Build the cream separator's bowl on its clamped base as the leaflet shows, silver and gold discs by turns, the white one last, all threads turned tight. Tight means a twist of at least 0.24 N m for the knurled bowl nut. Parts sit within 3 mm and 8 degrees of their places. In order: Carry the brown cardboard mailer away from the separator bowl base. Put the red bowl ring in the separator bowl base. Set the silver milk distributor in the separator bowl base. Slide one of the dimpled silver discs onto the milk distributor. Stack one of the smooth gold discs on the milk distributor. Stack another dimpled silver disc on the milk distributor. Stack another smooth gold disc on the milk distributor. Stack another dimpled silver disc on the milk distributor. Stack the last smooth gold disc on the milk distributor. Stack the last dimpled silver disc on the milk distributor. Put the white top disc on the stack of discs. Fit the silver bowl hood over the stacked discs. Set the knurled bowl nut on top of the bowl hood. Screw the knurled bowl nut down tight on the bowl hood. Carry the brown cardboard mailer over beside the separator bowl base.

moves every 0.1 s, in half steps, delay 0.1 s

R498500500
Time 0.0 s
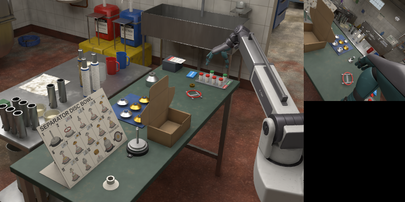C532 R598715693501600500404501528093t515490622i521603619m504605623r487605619l472601598e627669665

Rm500499500
Ri498500500m500485501r500493502l500498501
R496498498i496500500m500461494r500464501l501481507
Ri495500500m501443477r501442485l504457503
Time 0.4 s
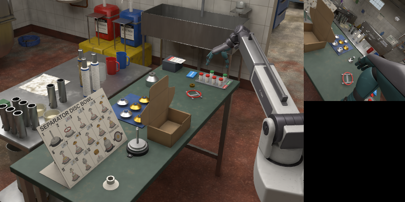C532 R598715693500600500404501528093t515490622i520603619m504596624r487601621l472600599e627669665

Rm502450466r503440464l509440482
Rm502471471r504463462l509453467
Rr503485473l507475471
Rm501497494r501496488l502495487
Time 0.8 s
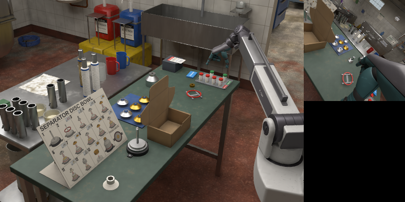C532 R597715693500600500404501528065t515490622i516603619m506538591r491534587l480536581e627669665

Rr500499498l502499497
Rm499500500l501499498
Ri502500500m499506509r499502507l501500500
Ri504500500m498523527r498512525l499505513
Ri505500500m498554534r497544539l493526530
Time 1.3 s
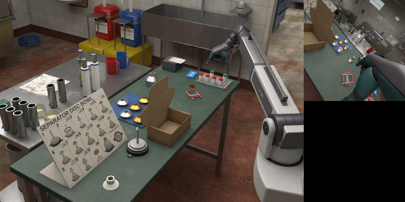C532 R597715693500600500404501528066t515490622i517603619m506540593r491533586l482533574e627669665

Rm499554525r497561530l490554528
Rm500539508r499551513l492557512
Rm500521499r500531499l497538498
Rm500511499r500516497l500519493
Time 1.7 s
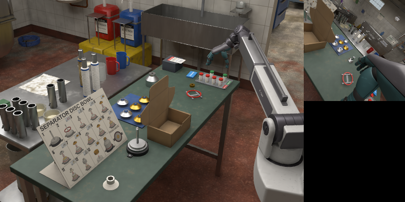C532 R597715693500600500404501528093t515490622i521603619m504597624r488593622l472588604e627669665

Rm500503499r500508498l500506497
R483496491498502500500t500504500i500497501m500494500r500499499l500500501
R460488475494504502500t500507500i500494502m500490500r500493500l500495503
R437480461490506505500t500510500i500491503m500488500r500490500
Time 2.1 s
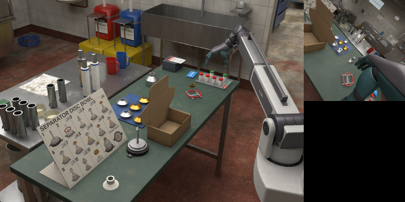C532 R595714692500600498404501529093t515492622i521601619m504599623r488602620l472597601e626669664

R419474450487508507500t500511500i500491503m500489500r500490500l500495502
R412472446485508507500t500511500i500490502m500489500r500490500l500494502
R410472444485508507500t500511500m500489500r500490500l500492503
R410472445485510507500t500510500i500493501m500489500r500490500
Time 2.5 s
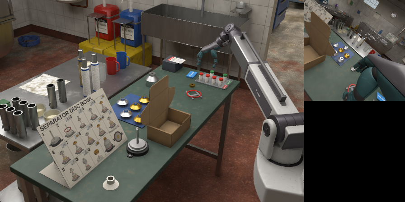C532 R578708681495599489406499534067t515505622i521590623m504585623r488589620l472590604e614665658

R408472445483510507500t500507500i500492500m500495500r500490500l501495502
R410472445483508507500t500506500i500490500m500496500r500496499l501494502
R410474444483510509500t500506500i500496500r500496499
R412476442483510509500i500497500r500498500l500495501
